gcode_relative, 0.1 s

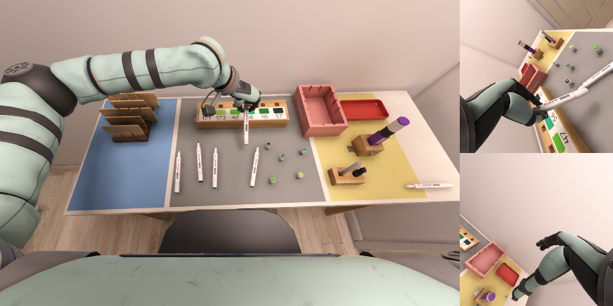R 421 -398 519, 0 0 -100, 100 0 0, 81, tips 13 -10 103, 18 89 104, 3 90 105. L 458 -48 149, 21 -1 -98, -7 100 -2, 3, tips 14 -28 104, 13 -51 105, 5 -37 55. Base. Head 0 57. Camera 123 -1 551, 43 0 -90, 0 -100 0

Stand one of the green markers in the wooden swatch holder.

T2 G91 G1 X8.2 Y-6.4 Z6.7 A0.3 B-4.0 C-0.6 S0.0
